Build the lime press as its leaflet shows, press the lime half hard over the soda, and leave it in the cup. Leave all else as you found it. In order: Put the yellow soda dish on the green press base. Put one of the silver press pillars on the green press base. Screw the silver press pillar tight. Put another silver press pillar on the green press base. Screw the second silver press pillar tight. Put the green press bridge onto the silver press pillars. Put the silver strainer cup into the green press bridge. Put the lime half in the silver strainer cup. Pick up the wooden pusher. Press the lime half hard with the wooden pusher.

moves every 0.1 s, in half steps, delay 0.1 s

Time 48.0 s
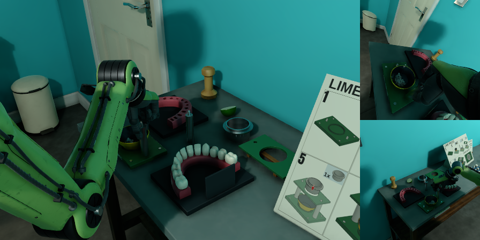C530 R466625452501600501529499596013t516527624i516564625m507544570r490541561e448602361

Rt488507500i512494500
Rt496509499i505492499
Rt505512498i497488497
Rt511514497i492485495
Rt513509499i493489496
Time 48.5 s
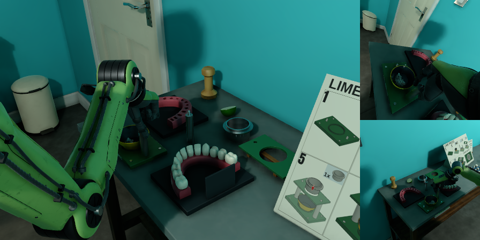C530 R466625452501600501529499596000t504535624i529556625m507544570r490541561e448602361

hold
Rt512509498
Rt512511497i494489495
Rt513512496
Rt512512495i494488494
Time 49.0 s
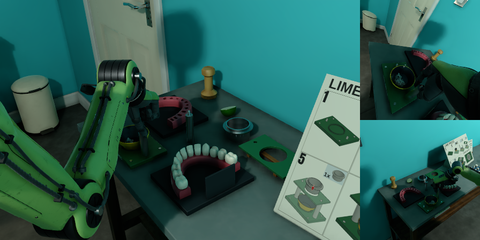C530 R466625452501600501529499596001t507534624i525556625m507544570r490541561e448602361

Rt512514495
Ri497486494
Rt510517495
Rt504500499i497501500
Rt503498499i498504500
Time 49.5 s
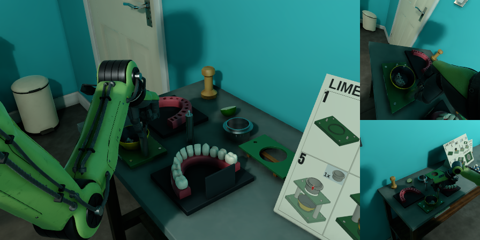C530 R466625452501600501529499596006t514531625i517559625m507544570r490541561e448602361

Rt503496499i499505500
Rt500497500i502504500
R500500500t493499500i507502500
Rt487503500i511497500
Rt486507500i512494500
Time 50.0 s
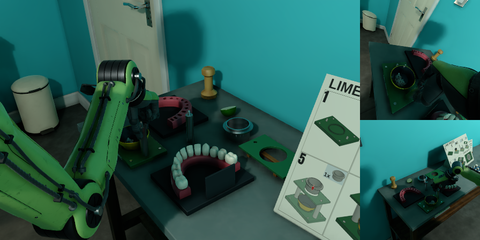C530 R466625452501600501529499596013t515526624i518565625m507544570r490541561e448602361

Rt492508500i508493500
Rt501510499i500490498
Rt509513498i494486496
Rt511514498i492485495
Rt512509499i494490496
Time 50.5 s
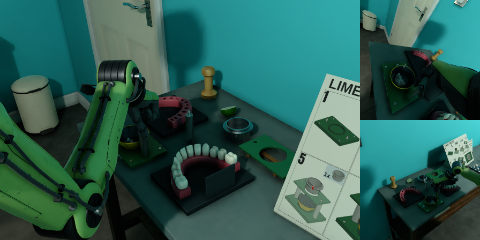C530 R466625452501600501529499596000t504536624i528555625m507544570r490541561e448602361

Rt512509499
Rt513509497i495490495
Rt513511497i494489495
Rt513512495
Rt513513495i495487494
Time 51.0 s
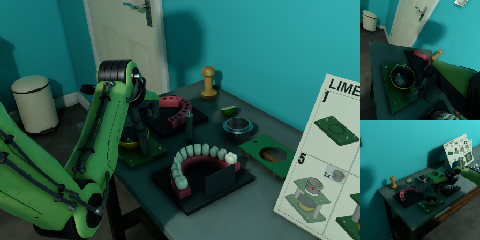C530 R466625452501600501529499596002t507534624i524557625m507544570r490541561e448602361

Rt512515494
Ri497486494
hold
Rt503499500i497502500
Rt502496500i499505500
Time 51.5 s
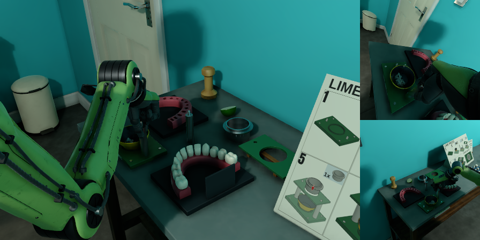C530 R466625452501600501529499596006t515531624i516559625m507544570r490541561e448602360

Rt501496500i500505500
Rt496498500i505503500
Rt489501500i510500500
Rt486505500i513495500
Rt489507500i510493500
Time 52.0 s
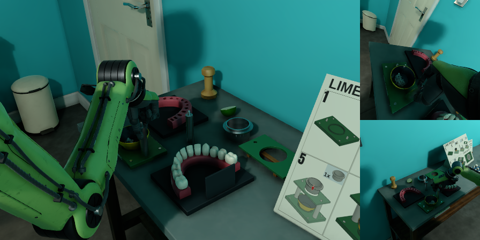C530 R466625452501600501529499596012t512527624i520564625m507544570r490541561e448602361

Rt497509499i503492499
Rt507512498i496488497
Rt512514497i493485495
Rt513509499i494489497
Ri494490496
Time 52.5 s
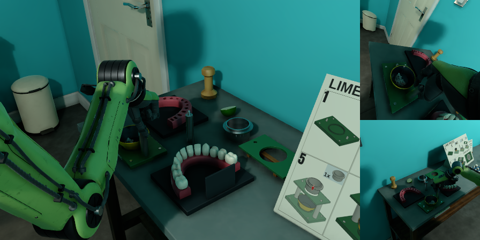C530 R466625452501600501529499596000t505536624i528555625m507544570r490541561e448602361

Rt512509498i493490495
Rt512511497
Rt512512496
Rt512513495i495488494
Rt512514495
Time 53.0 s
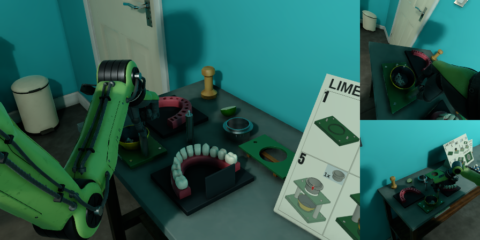C530 R466625452501600501529499596003t508533625i524558625m507544570r490541561e448602361

Rt512515495i496486495
hold
Rt504500499i497501500
Rt503497500i498504500
Rt502496500i499505500
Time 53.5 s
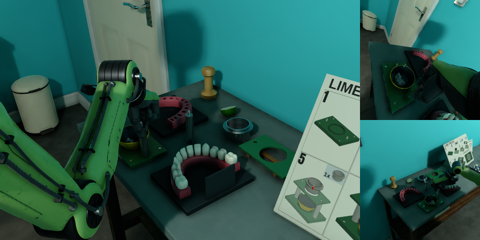C530 R466625452501600501529499596007t515530625i516560626m507544570r490541561e448602360

Rt499497500i503504500
R500500500t492500500i508501500
Rt487504500i513497500
Rt487507500i512494500
Rt493508499i506492499
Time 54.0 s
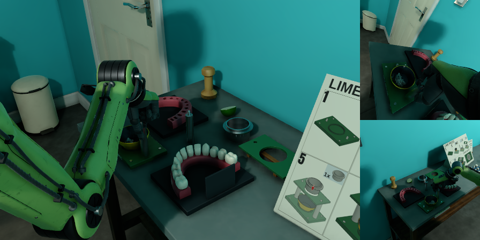C530 R466625452501600501529499596011t509528625i523564626m507544570r490541561e448602360

Rt503511499i498489498
Rt510514498i493486496
Rt511513497i492486495
Rt512508499i494490496
Rt513508498
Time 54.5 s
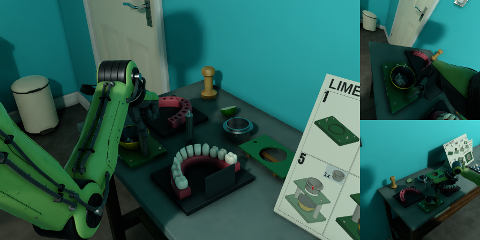C530 R466625452501600501529499596000t504537624i527555625m507544570r490541561e448602360

Rt513510497i495489495
Rt513511496
Rt512513495i494488494
Rt512514495
Ri496486494
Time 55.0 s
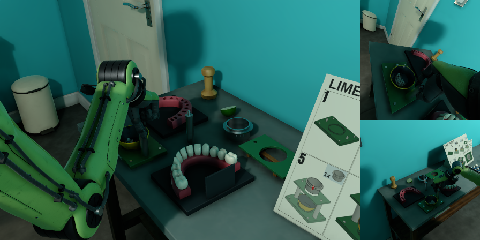C530 R466625452501600501529499596004t509532624i523558626m507544570r490541561e448602360

Rt510516495
hold
Rt503498499i498503500
Rt502496499i498506500
Rt500496500i500505500
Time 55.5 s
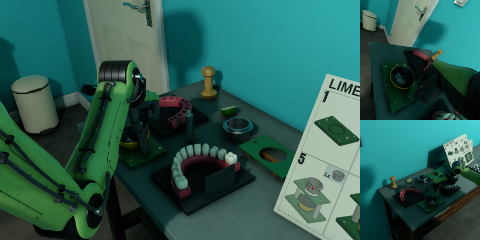C530 R466625452501600501529499596007t516530625i516560625m507544570r490541561e448602360

Rt495498500i506503500
Rt488502500i511498500
Rt486506500i513494500
Rt490508500i509493500
Rt499510500i501491499
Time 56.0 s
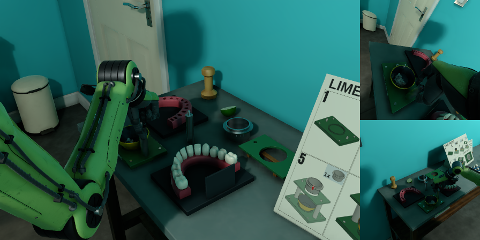C530 R466625452501600501529499596010t506529624i526562625m507544570r490541561e447602360

Rt508513498i495487496
Rt512514497i492485495
Rt513509498i494489496
hold
Rt512509498i494489495
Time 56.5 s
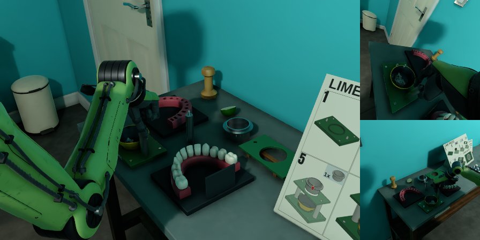C530 R466625452501600501529499596000t505536624i527555625m507544570r490541561e448602360

Rt513511497
Rt513512496i494488494
Rt513513495i495488494
Rt512514495i495487494
Rt511516494i496486494
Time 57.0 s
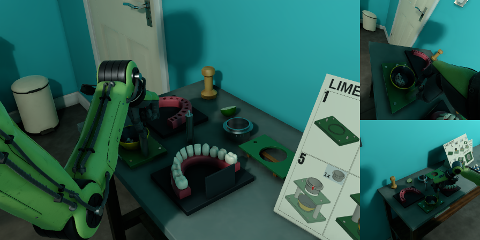C530 R466625452501600501529499596004t510532625i522558625m507544570r490541561e448602360

hold
Rt504500499i498502500
Rt502496500i499505500
Rt501496500i499505500
Rt497498500i503503500
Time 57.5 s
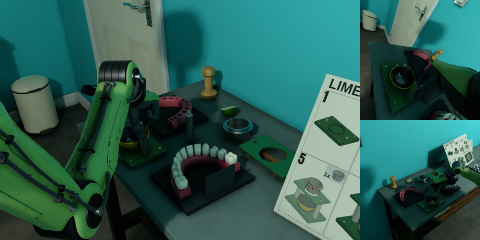C530 R466625452501600501529499596009t516529624i516562625m507544570r490541561e448602360

R500500500t490501500i509500500
Rt486505500i513496500
Rt488507500i512494500
Rt496508499i505492499
Rt505511499i497489498
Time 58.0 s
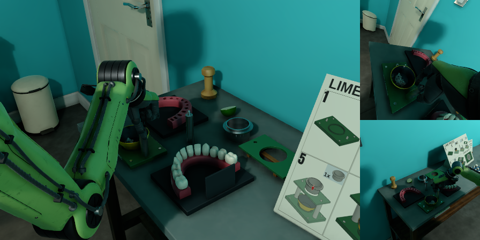C530 R466625452501600501529499596007t504531624i528561625m507544570r490541561e447602360

Rt511514498i493485496
Rt513509499i493489496
hold
Rt512509498
Rt512511497i495489495
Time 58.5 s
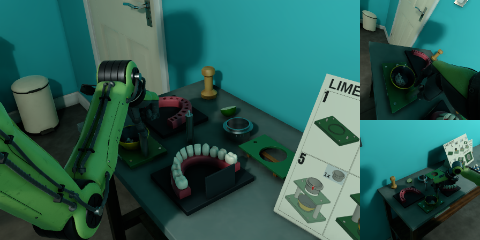C530 R466625452501600501529499596001t506535625i526556625m507544570r490541561e447602360

Rt512512496i495488495
Rt512513495i494488494
Rt512514495i495487494
Rt511515494i496486494
hold
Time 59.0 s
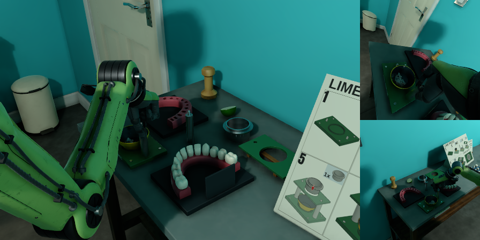C530 R466625452501600501529499596006t512531625i520559625m507544570r490541561e448602360

Rt503500499i497501500
Rt502498500i499504500
Rt501496500i499505500
Rt499497500i502504500
Rt493499500i507501500
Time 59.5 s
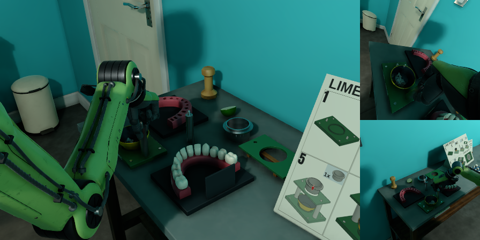C530 R466625452501600501529499596011t517528624i515563625m507544570r490541561e447602360

Rt488503500i512497500
Rt486507500i512494500
Rt492508500i508493500
Rt501510499i500491498
Rt509513498i494487496
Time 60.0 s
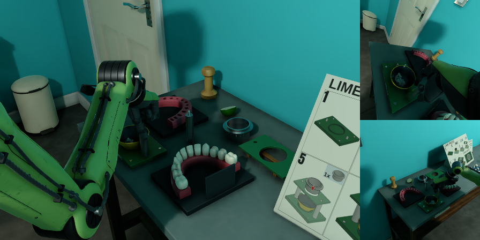C530 R466625452501600501529499596005t502532624i530559626m507544570r490541561e447602360

Rt512514497i492485495
Rt513509499i494489497
Rt512508498i494489496
Rt513509498i494489495
Rt512511496
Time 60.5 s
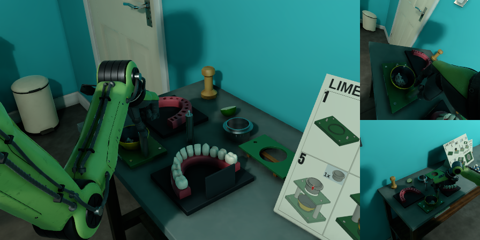C530 R466625452501600501529499596000t506535625i526556626m507544570r490541561e448602360

Rt512513496i494488494
Rt512514495
hold
Rt510516494i498486494
hold
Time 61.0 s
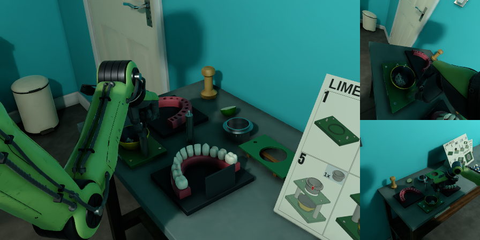C530 R466625452501600501529499596006t512531625i519559626m507544570r490541561e447602360

Rt504499500i497502500
Rt502496500i498505500
Ri500505500
Rt496498500i505503500
Rt489501500i510499500
